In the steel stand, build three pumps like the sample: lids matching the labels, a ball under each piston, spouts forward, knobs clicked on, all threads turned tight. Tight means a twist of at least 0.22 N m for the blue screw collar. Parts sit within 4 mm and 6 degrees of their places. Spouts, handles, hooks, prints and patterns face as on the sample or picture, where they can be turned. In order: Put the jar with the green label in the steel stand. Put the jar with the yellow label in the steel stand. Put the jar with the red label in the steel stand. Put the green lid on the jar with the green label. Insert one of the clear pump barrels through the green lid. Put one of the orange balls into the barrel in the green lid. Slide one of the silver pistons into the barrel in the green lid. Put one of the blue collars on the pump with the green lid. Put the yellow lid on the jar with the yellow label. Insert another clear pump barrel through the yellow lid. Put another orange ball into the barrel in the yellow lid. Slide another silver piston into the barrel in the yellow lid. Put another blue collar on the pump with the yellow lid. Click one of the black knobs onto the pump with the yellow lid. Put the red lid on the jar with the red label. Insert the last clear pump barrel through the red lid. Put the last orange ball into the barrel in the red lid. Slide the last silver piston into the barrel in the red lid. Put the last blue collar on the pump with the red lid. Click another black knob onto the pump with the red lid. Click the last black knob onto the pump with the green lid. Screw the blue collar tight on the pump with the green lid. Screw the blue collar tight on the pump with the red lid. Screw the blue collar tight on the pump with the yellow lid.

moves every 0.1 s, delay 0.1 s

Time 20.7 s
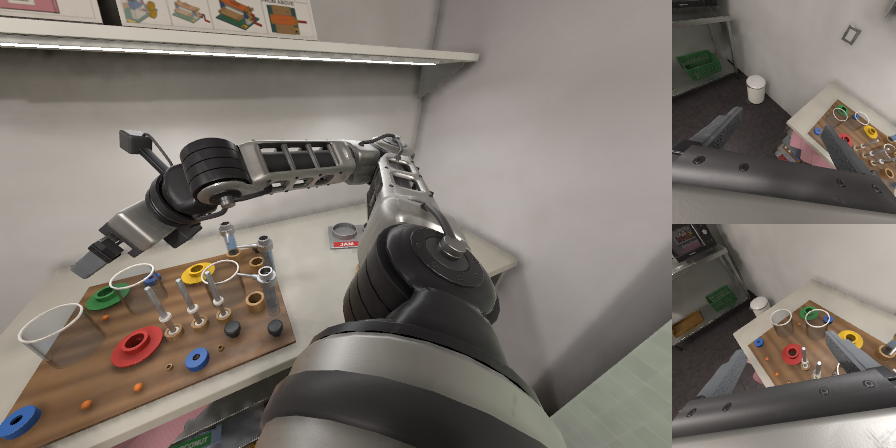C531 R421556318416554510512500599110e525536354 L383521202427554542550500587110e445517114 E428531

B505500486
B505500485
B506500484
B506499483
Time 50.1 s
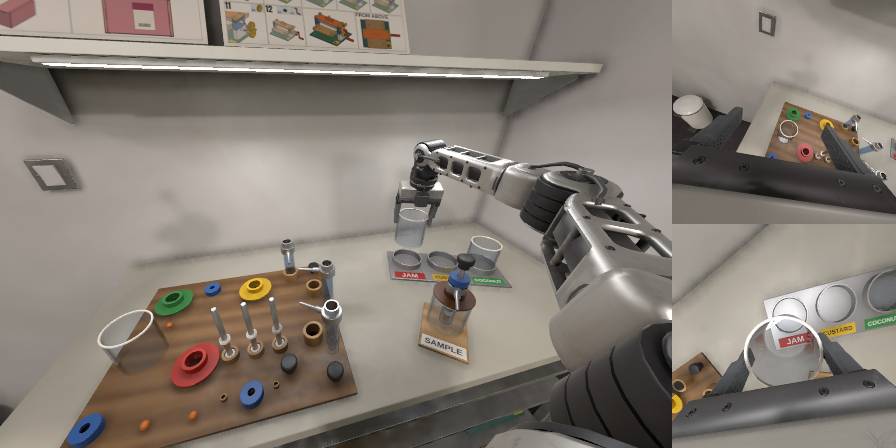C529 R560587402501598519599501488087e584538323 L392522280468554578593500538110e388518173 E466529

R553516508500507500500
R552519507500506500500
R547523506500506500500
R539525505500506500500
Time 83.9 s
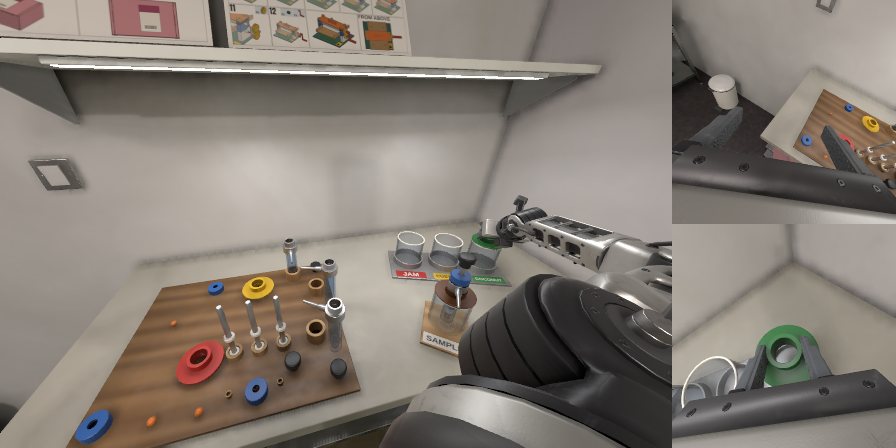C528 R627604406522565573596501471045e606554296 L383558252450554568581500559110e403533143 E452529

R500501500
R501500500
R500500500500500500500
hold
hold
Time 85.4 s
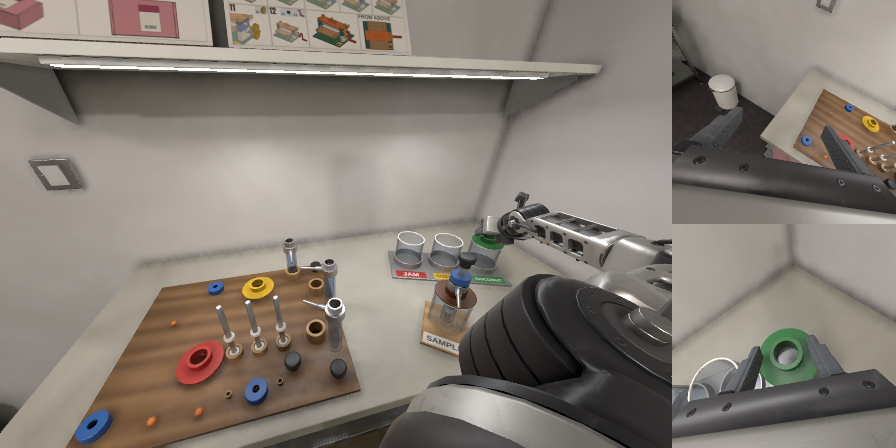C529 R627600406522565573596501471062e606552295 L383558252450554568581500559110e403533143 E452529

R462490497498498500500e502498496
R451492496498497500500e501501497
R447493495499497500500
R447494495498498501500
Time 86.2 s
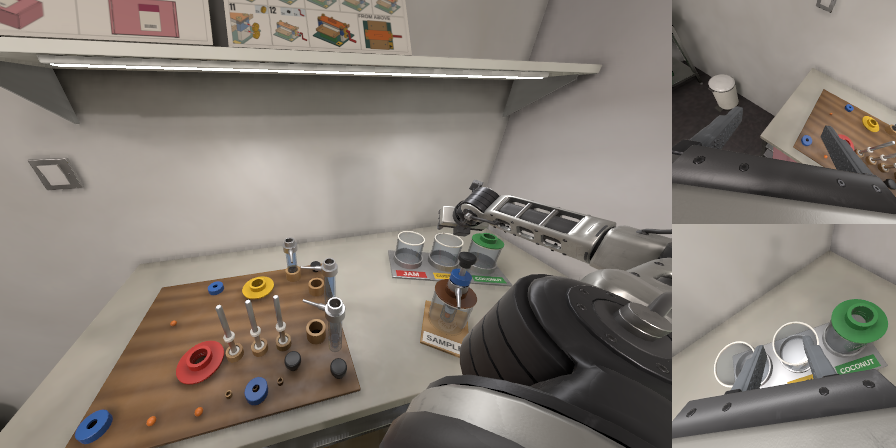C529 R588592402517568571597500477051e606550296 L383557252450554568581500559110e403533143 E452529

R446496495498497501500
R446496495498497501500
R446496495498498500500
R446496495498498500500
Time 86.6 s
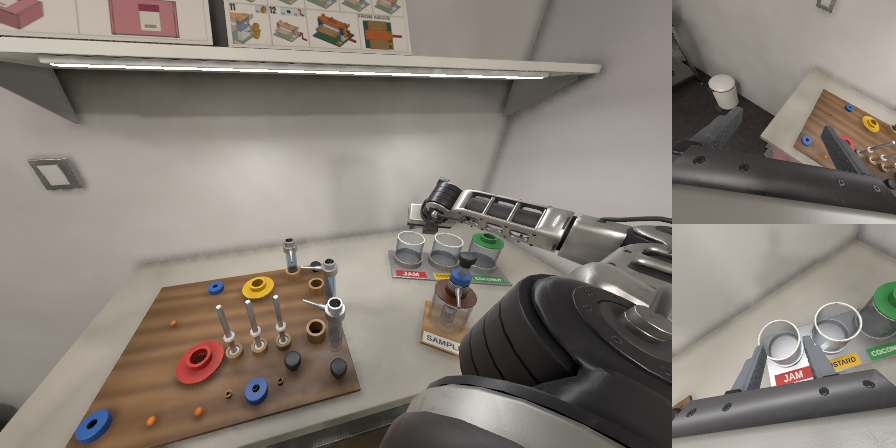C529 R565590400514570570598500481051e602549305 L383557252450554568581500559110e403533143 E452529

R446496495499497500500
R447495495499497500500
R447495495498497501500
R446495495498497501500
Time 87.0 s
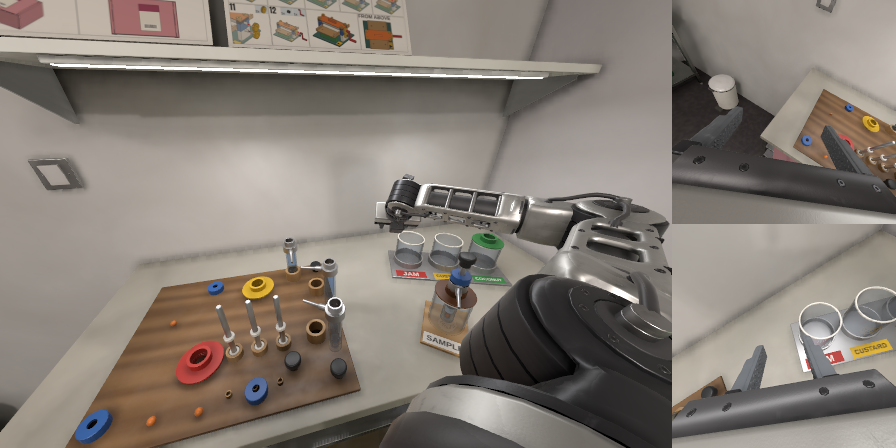C529 R541588398511571569599499484051e594545318 L383557252450554568581500559110e403533143 E452529

R446496495498497500500
R446496495498497500500
R446496495
R446496495499498501500e459489523
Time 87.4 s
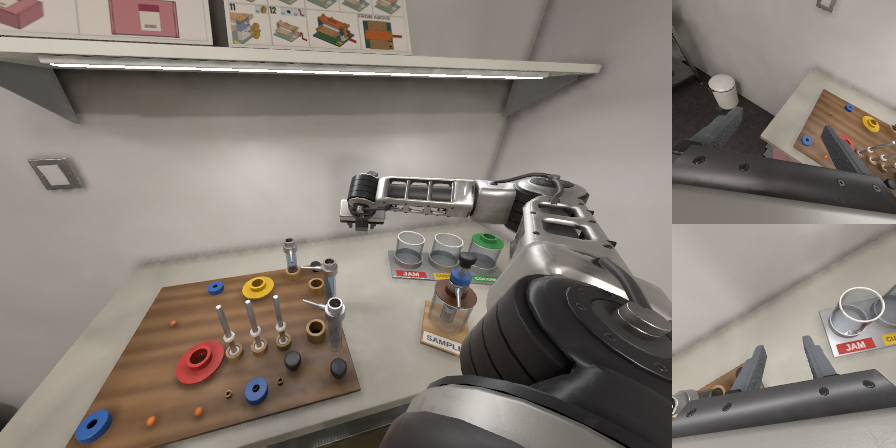C529 R518586396508573568599500489051e580542330 L383557252450554568581500559110e403533143 E452529

R446496495498497501500e459489520
R446496495498497500500e457489517
R446499494499497500500
R447500495499497500500
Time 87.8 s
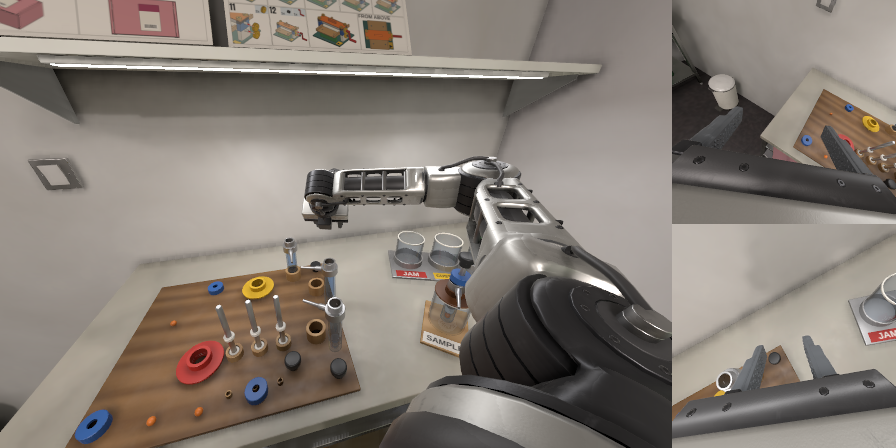C529 R494585393505575566600500492051e561537340 L383557252450554568581500559110e403533143 E452529

R450504495498497500500
R455506496499498501500
R468510496499498501500
R481511498
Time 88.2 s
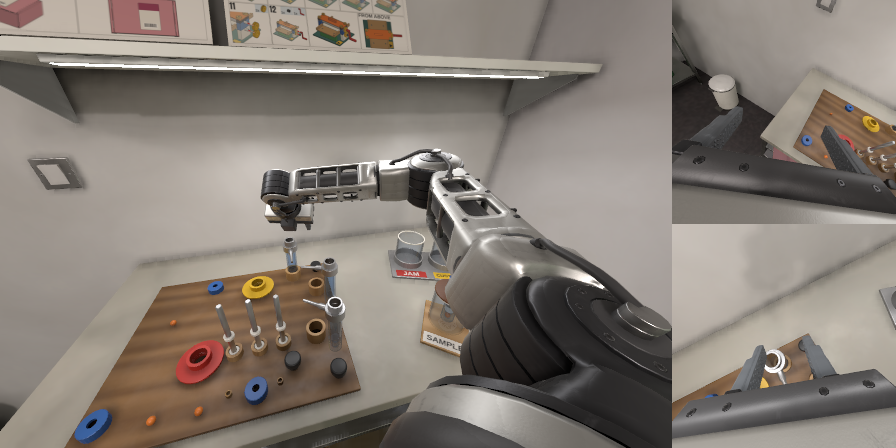C529 R472586391503576565600500496051e541535343 L383557252450554568581500559110e403533143 E452529

R492508500
hold
hold
hold
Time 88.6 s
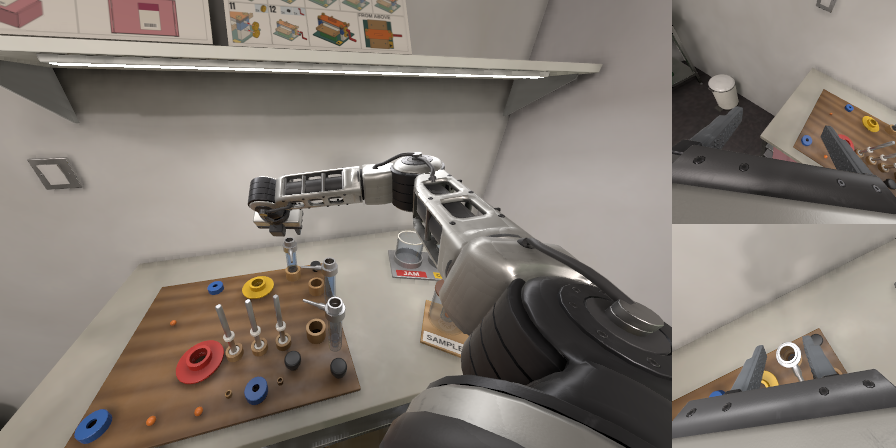C529 R467589391502576564600500497051e536537344 L383557252450554568581500559110e403533143 E452529

hold
R500508500
R500516500
R501518500
R500514500
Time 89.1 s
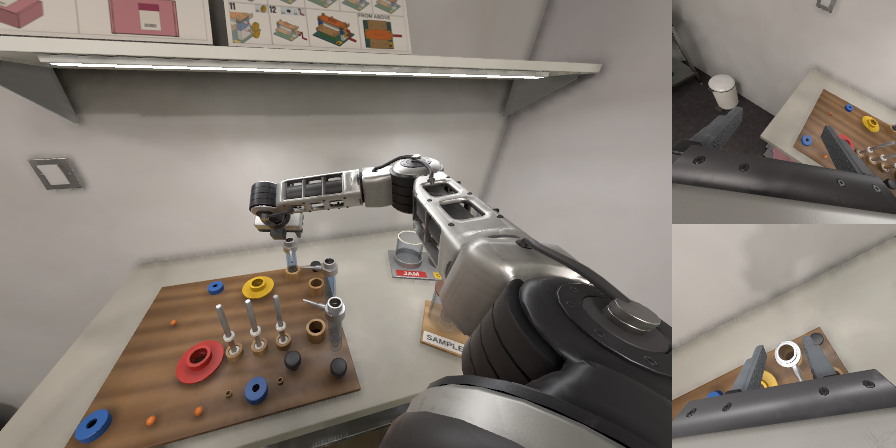C529 R467592391502576564600500497051e536538344 L383557252450554568581500559110e403533143 E452529

R500508500
hold
hold
R500500500500500500460
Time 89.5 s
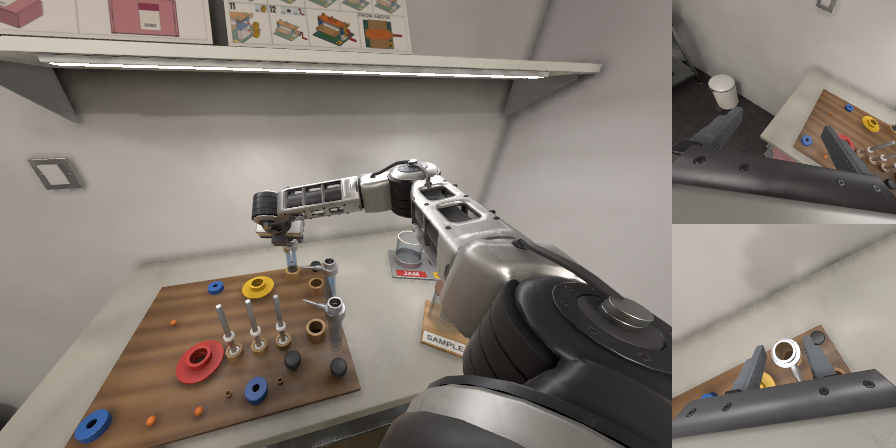C529 R467596391502576565600500497051e536540344 L383557252450554568581500559110e403533143 E452529

R500500500500500500460
R500500500500500500460
R500500499500500500490
R500500499500500500490
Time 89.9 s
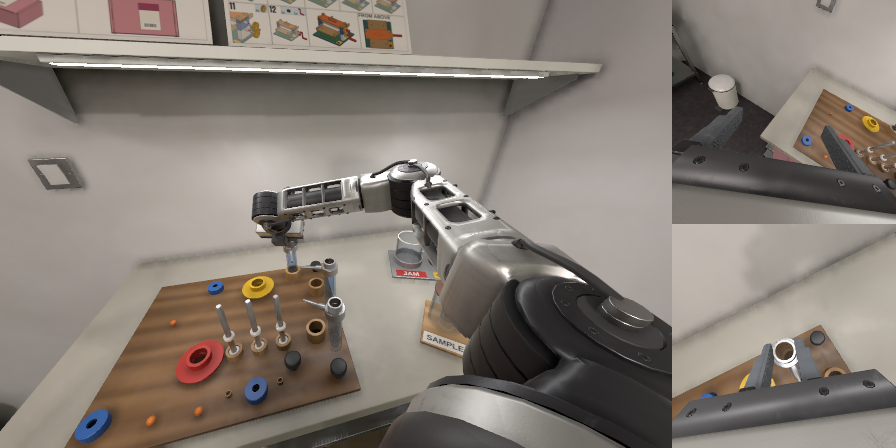C529 R467596391502576565600500497030e536540344 L383557252450554568581500559110e403533143 E452529

R500500500500500500490
hold
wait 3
R500488500
R501475500e505486499
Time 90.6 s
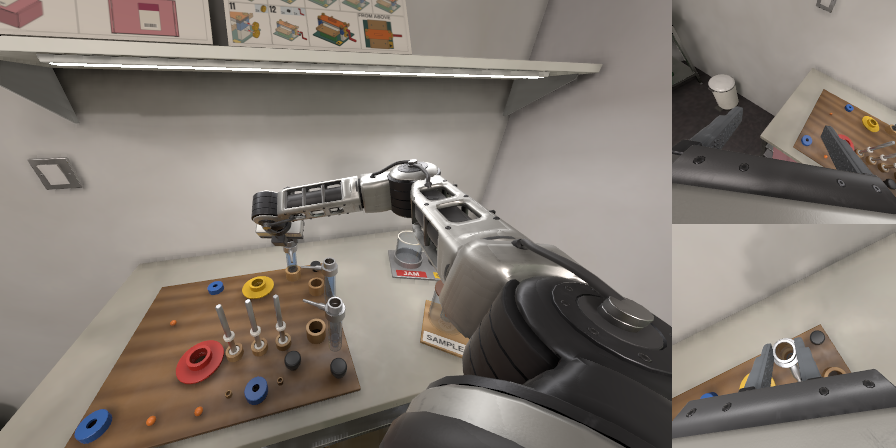C529 R467596391502576564600500497030e536540344 L383557252450554568581500559110e403533143 E452529

R506468501
R515469501500501500500
R531474503500503500500
R545478505500503500500
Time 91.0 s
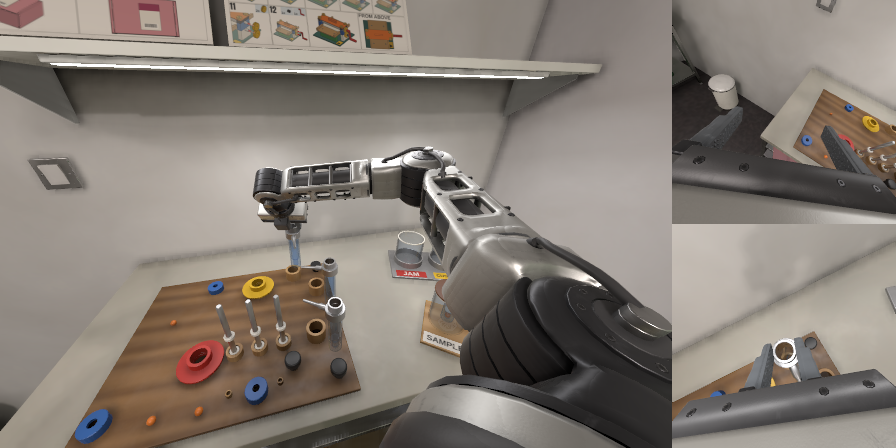C528 R470584391502576565600500496030e540534343 L383557252450554568581500559110e403533143 E452529

R552483505500503500500
R554486505500504500500
R555488506500504500500
R555489506500504500500
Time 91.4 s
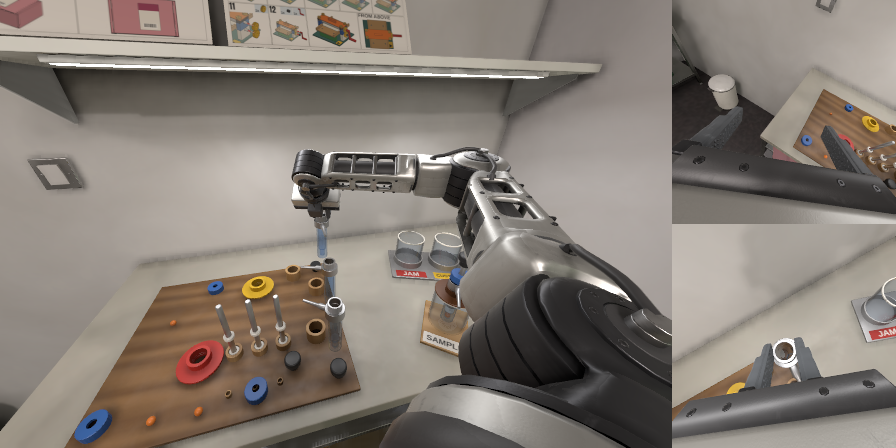C529 R495576393505576564600501491030e559535340 L383557252451554568581500559110e403533143 E452529

R555490505500503500500
R555491505500503499500
R555491506500504499500
R555491506500504500500
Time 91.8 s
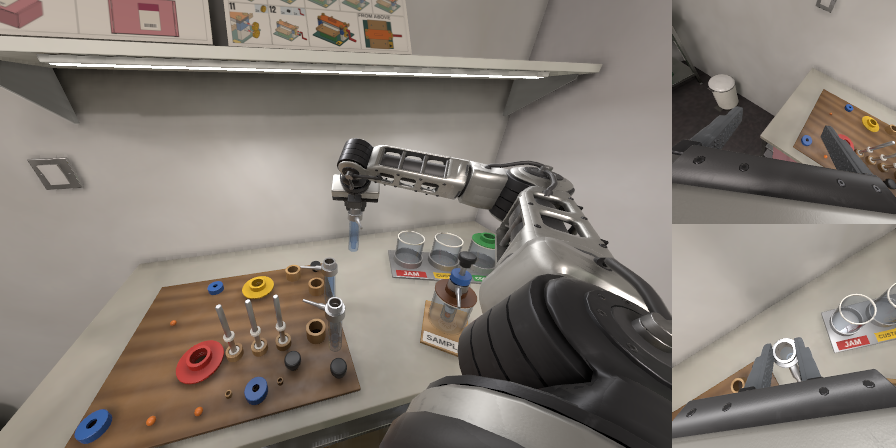C529 R519572396509576564599500486030e577539332 L383557252450554568581500559110e403533143 E452529

R556491505500504500500
R556491505500504500500
R555491505500504500500
R555491505501503500500e518515478
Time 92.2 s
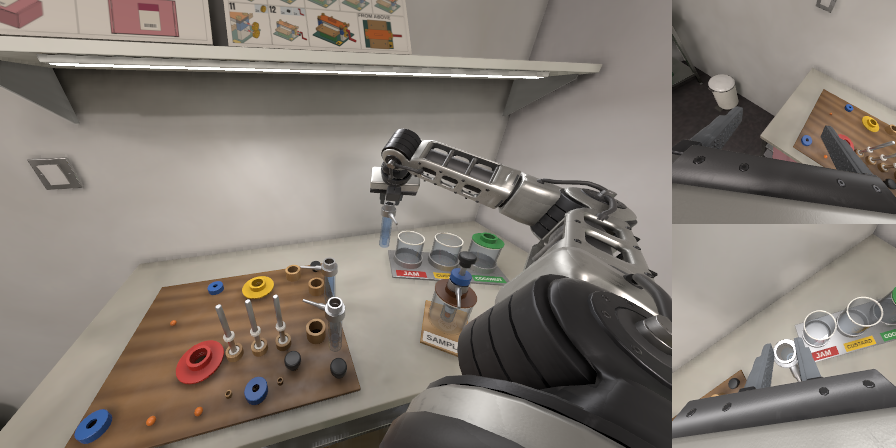C529 R543568398512577563598501480030e590544322 L383557252450554568581500559110e403533143 E452529

R555491505501503500500
R555492506500504500500
R555491506500504499500
R555491505500504499500
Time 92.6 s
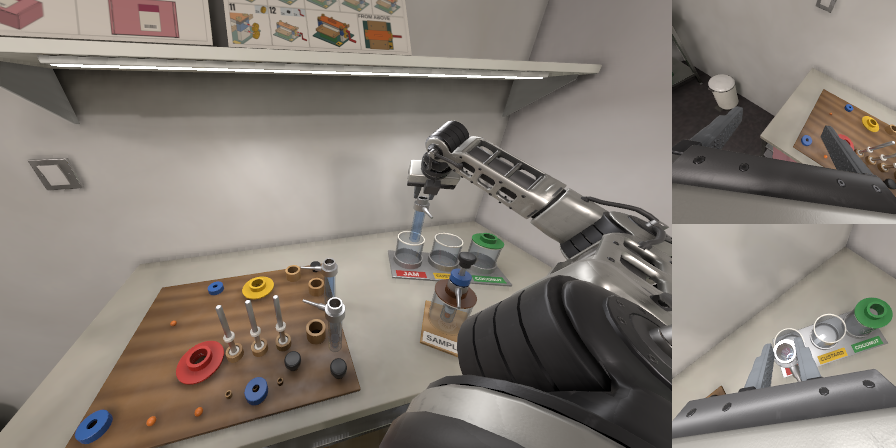C529 R567565400515577562597501475030e597550313 L383557252450554568581500559110e403533143 E452529

R555491505500504500500e506508489
R555492505501503500500e504507492
R556493505501503500500e503503495
R556493505500504500500e501501498
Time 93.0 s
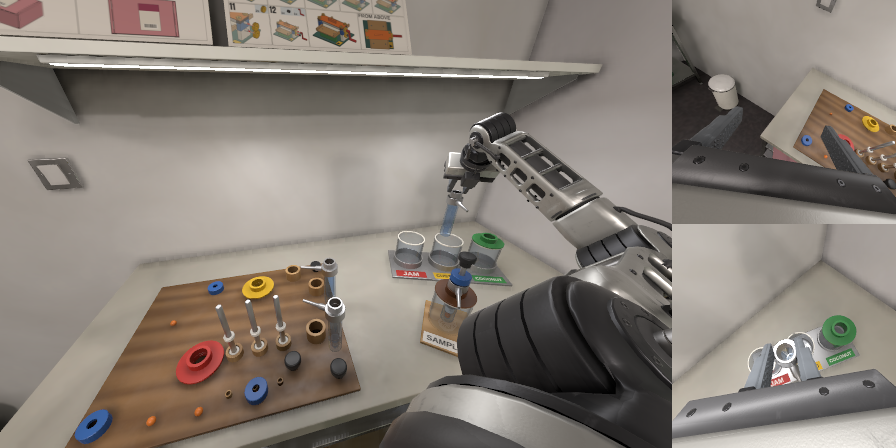C529 R592561402518576562596501471030e600553308 L383557252450554568581500559110e403533143 E452529

R556494505500504500500
R554496506501504499500
R552500505500503499500
R546504505500503499500
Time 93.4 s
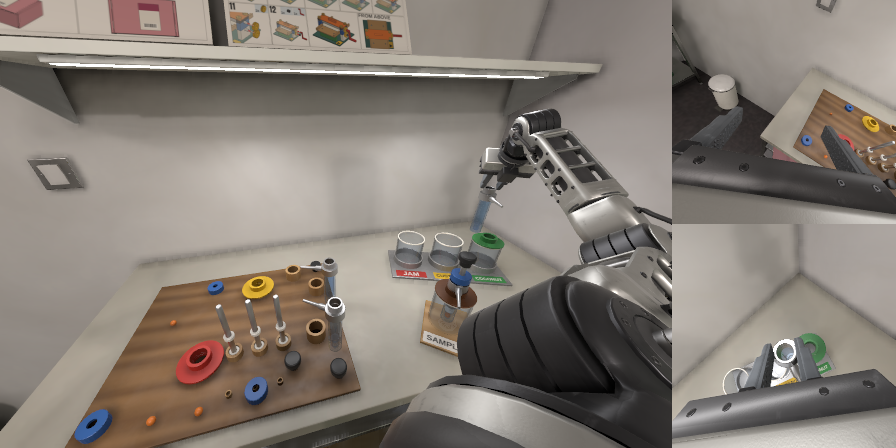C529 R616559405522576561594501465030e600552308 L383557252450554568581500559110e403533143 E452529

R530510504
R514513502501502500500
R505509501
R501503500
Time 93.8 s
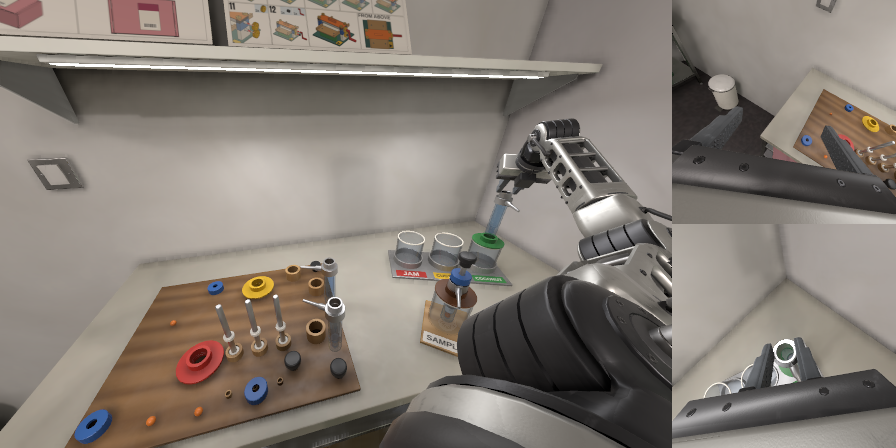C529 R628564406524576560593501462030e600551308 L383557252450554568581500559110e403533143 E452529

hold
hold
R499503500499500500500e498503502
R498506500
R498508501
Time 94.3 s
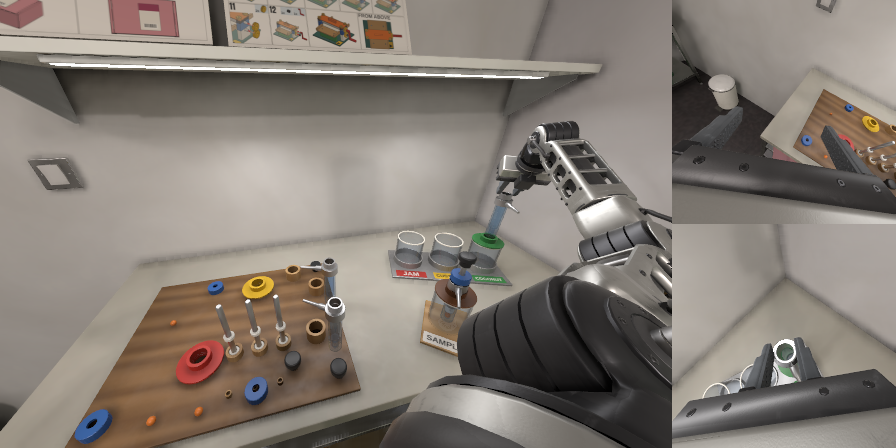C529 R628565406524577560593501462030e600552309 L383557252450554568581500559110e403533143 E452529

R500508500
R500505500
R500504500499500500500
hold
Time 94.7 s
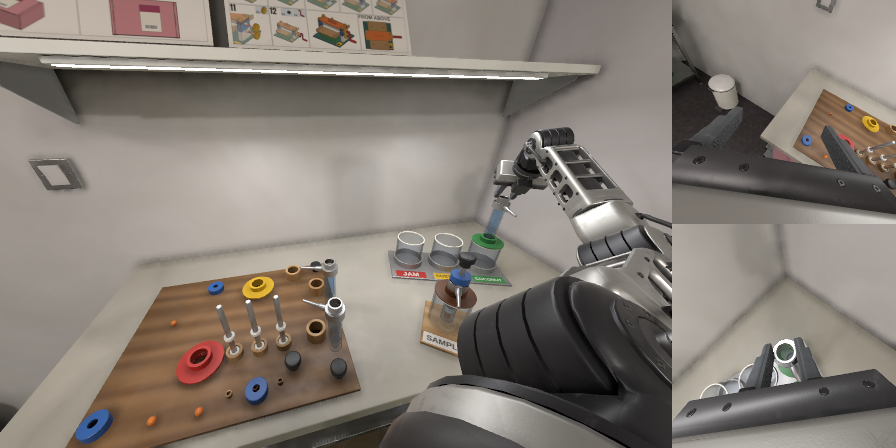C528 R627567406524576560593500462030e600553308 L383558252450554568581500559110e403533143 E452529

hold
R501498500
R501492500
R500487500
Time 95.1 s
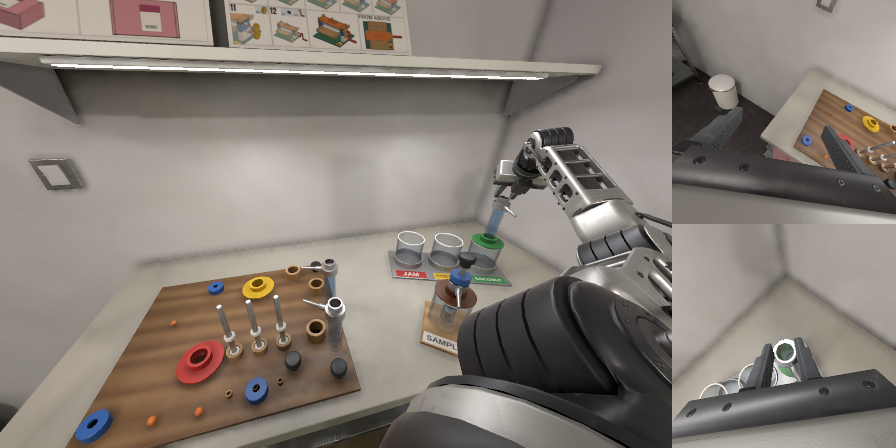C528 R627567406524577559593500462030e600552308 L383558252450554568581500559110e403533143 E452529

R499487499
hold
R500498501
hold
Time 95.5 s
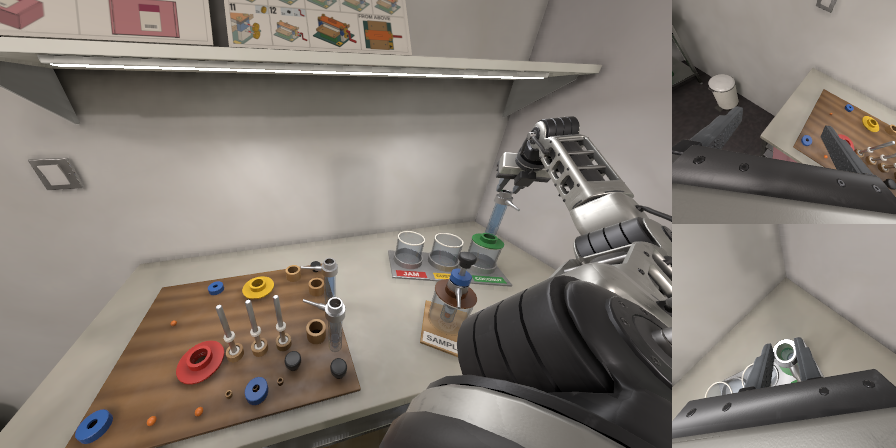C529 R627562406524577559593500462030e599551310 L383557252450554568581500559110e403533143 E452529

R500499500
R500500499
R500506499
R501512500501500499500
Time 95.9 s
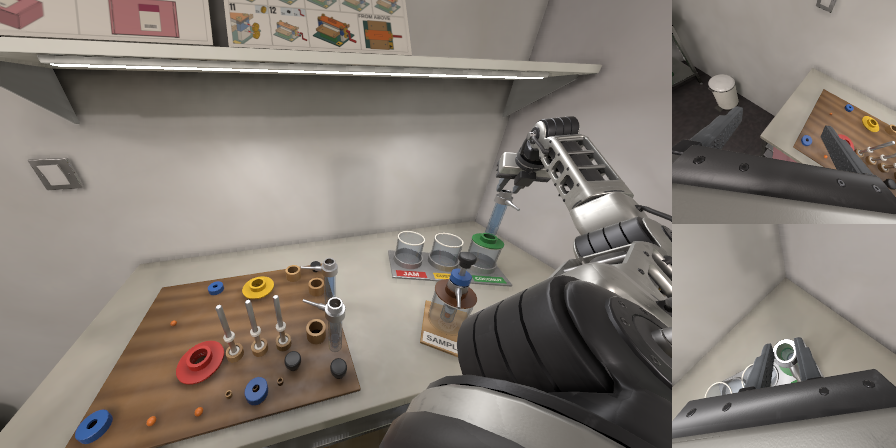C529 R627563406524577559593500462030e599550310 L383557252450554568581500559110e403533143 E452529

R501512500
R500510499
hold
R500503500
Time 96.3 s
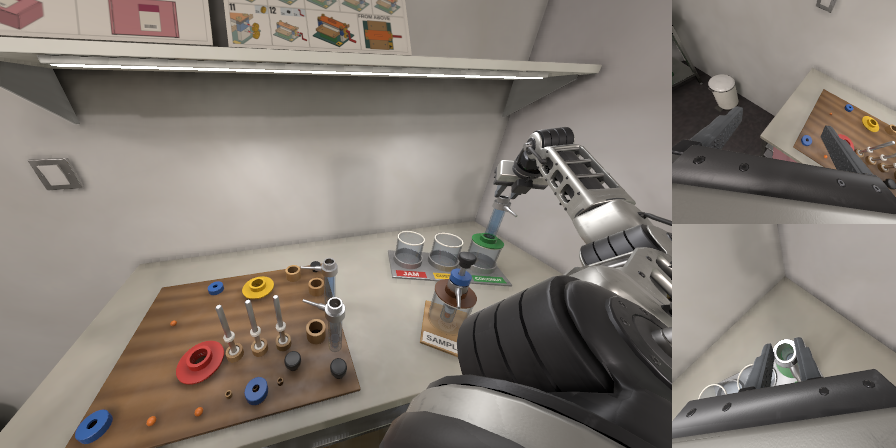C528 R627567406525576560593499462030e600552308 L383557252450554568581500559110e403533143 E452529

R501503501499500501500
hold
hold
R500497500
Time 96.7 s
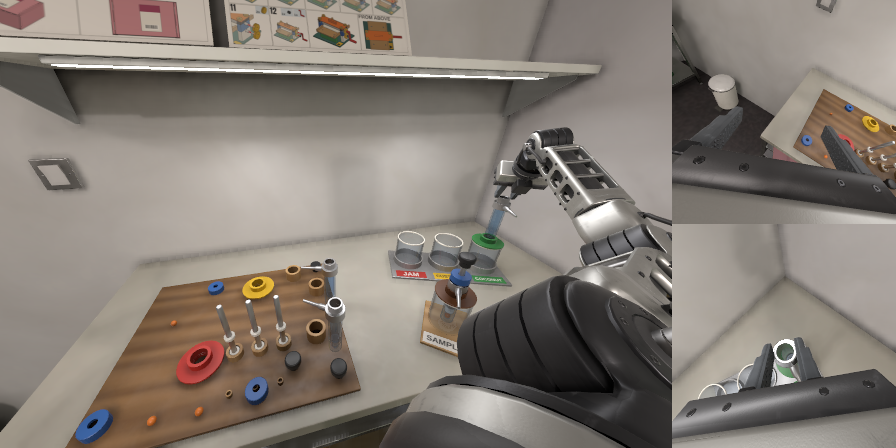C528 R627567406525576560593499463029e600552308 L383558252450554568581500559110e403533143 E452529

R500492500
R500487500
R500487500e496499506
R500492500
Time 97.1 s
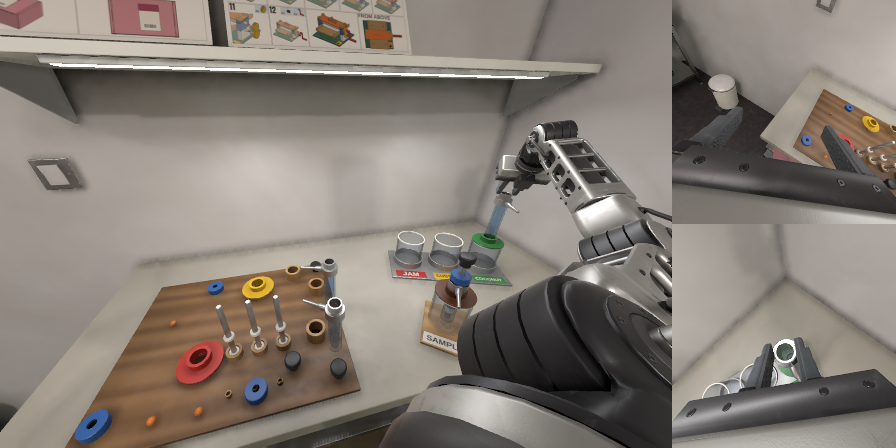C529 R627563406524577559593500463030e600551309 L383557252450554568581500559110e403533143 E452529

hold
hold
hold
R499506500
R500513500
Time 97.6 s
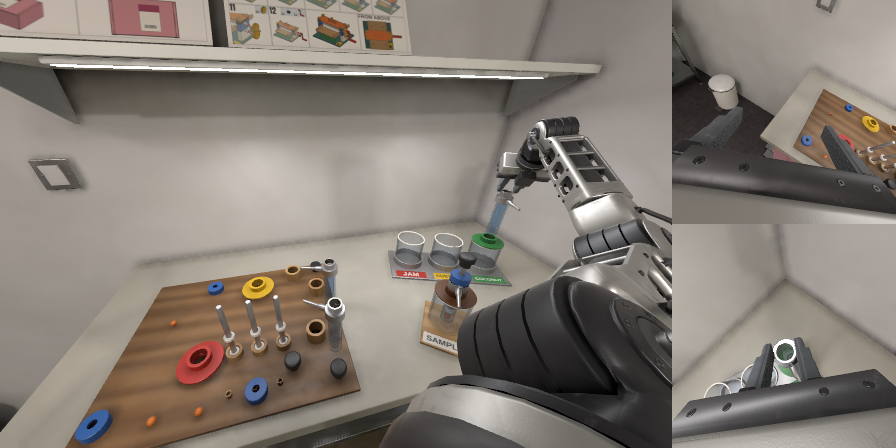C529 R627562406524577559593500462029e599551310 L383558252450554568581500559110e403533143 E452529

R500514500500500501500
R500510500
R499505500
hold
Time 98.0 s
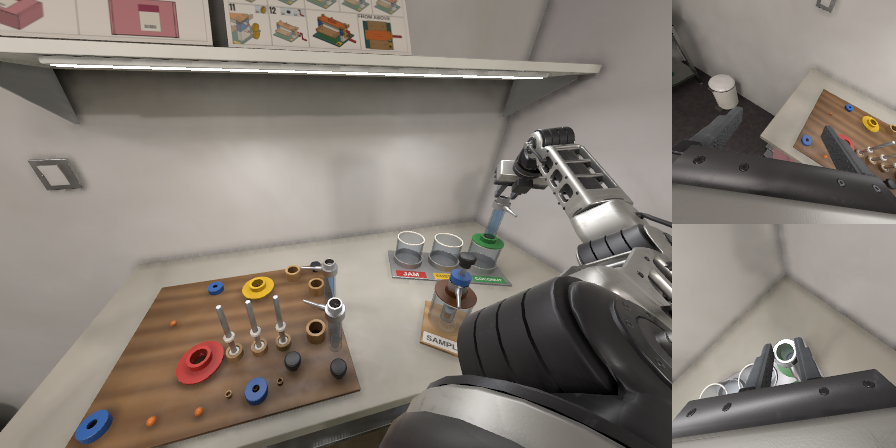C529 R627568406524577559593500462029e600553308 L383558252450554568581500559110e403533143 E452529

hold
hold
R500511500
R500524500
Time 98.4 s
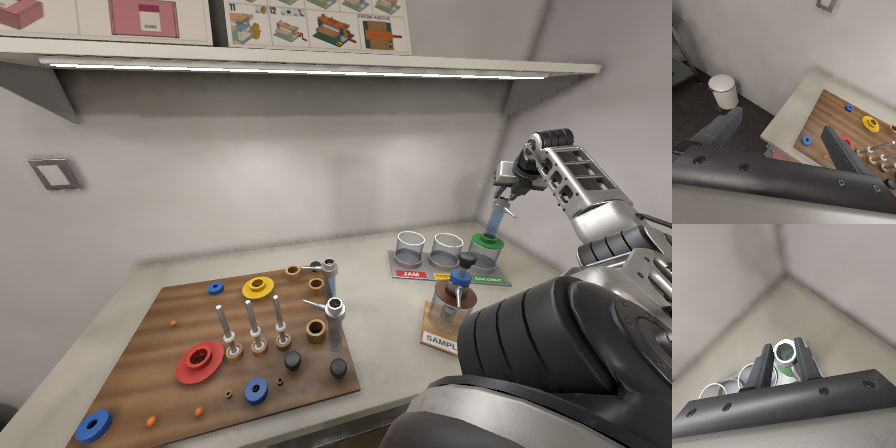C529 R627568406524577559593500463029e600553308 L383558252450554568581500559110e403533143 E452529

R501534500
R500538500e502513492
R500537499e501513494
R500531500e500510496
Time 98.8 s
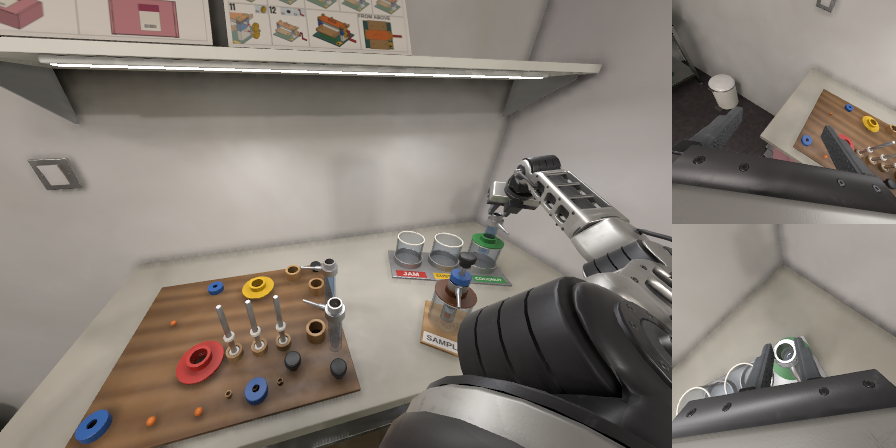C529 R627583406524577560593500462029e601556304 L383557252450554568581500559110e403533143 E452529

R500522499
R500514499
R500506500
R500502500
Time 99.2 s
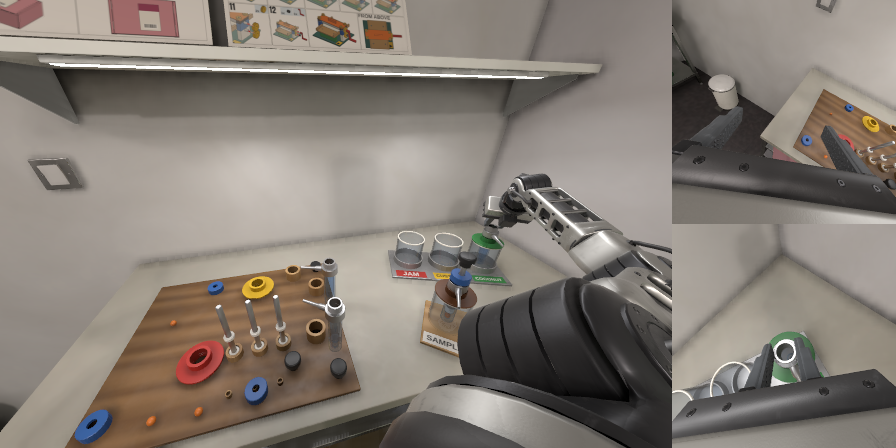C529 R627592406524577560593500463030e601559303 L383557252450554568581500559110e403533143 E452529

hold
hold
R500500500500500500518
hold
hold
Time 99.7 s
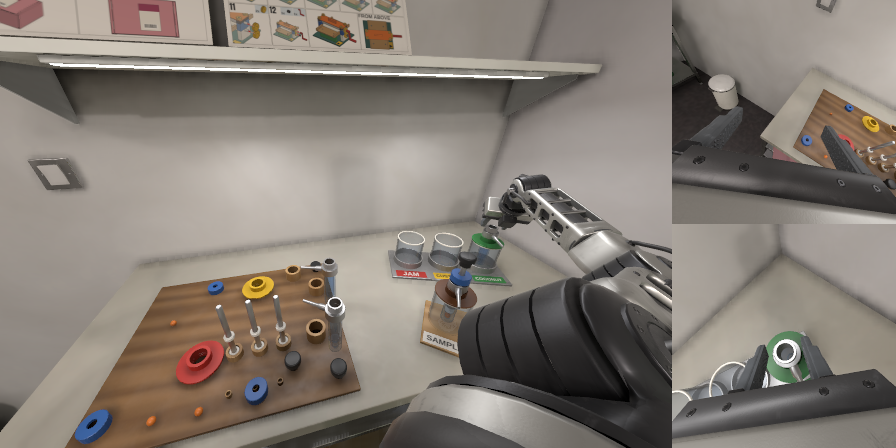C529 R627592406524577560593500463048e601559303 L383557252450554568581500559110e403533143 E452529

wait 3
R500488500
R497476499499499500486
R483471498
R469473498499499500500
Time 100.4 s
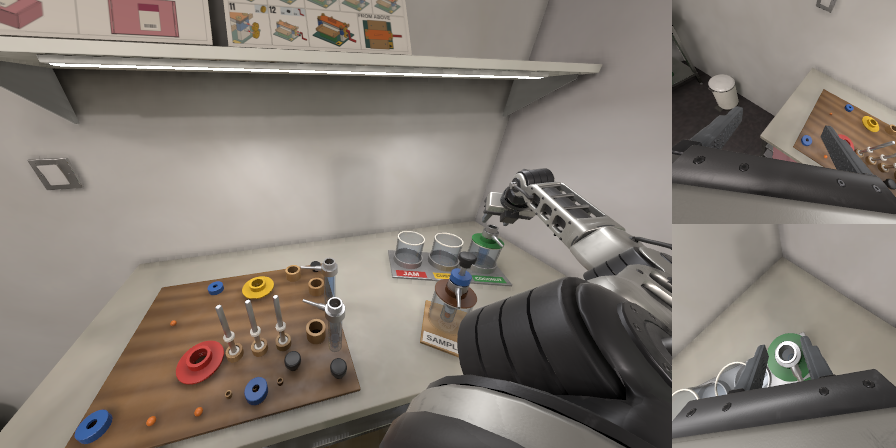C529 R627587406523577559593500463034e601558303 L383557252450554568581500559110e403533143 E452529

R457478497499498500500e500499500
R450485496499498500500e499501502
R447491495499498500500e498501504
R446494495499498500500
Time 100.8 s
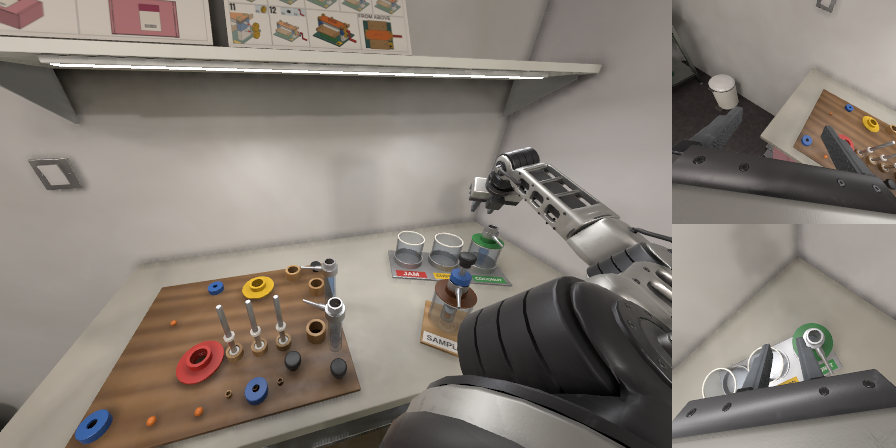C529 R610578404522578559594500465034e602557303 L383557252450554568581500559110e403533143 E452529

R445495494499498501500
R445497493498498501500
R446498492498497500500
R446500491499497500500e493494513
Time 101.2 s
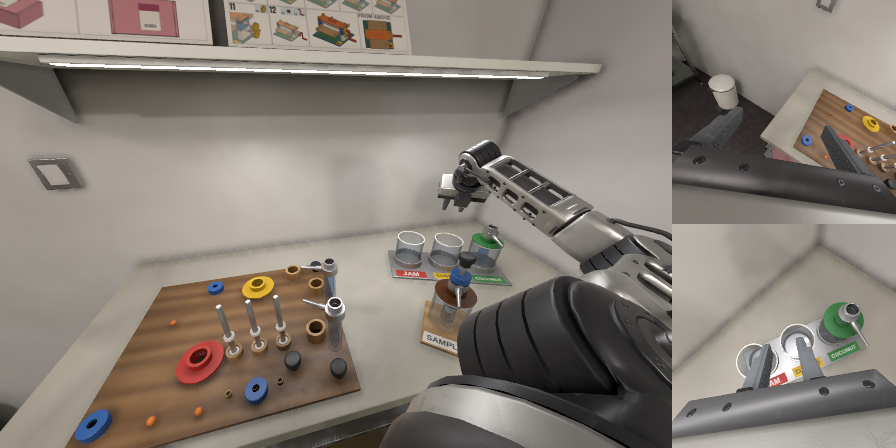C529 R589575402520579558595500468034e600555306 L383557252450554568581500559110e403533143 E452529

R446501490499498500500e491495515
R446500490499498501500
R446500488499497501500
R447500485
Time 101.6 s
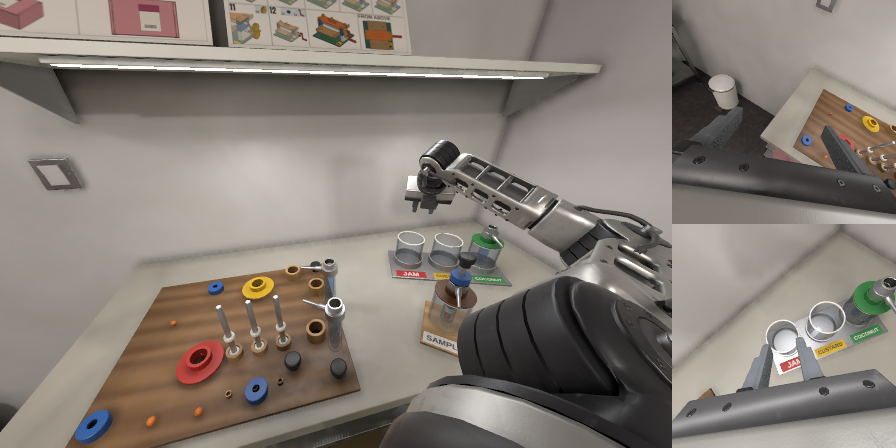C529 R562575398518579558596499471034e597552313 L383558252450554568581500559110e403533143 E452529

R448500484498498500500
R448500483498497500500
R449500480
R450500478499498501500
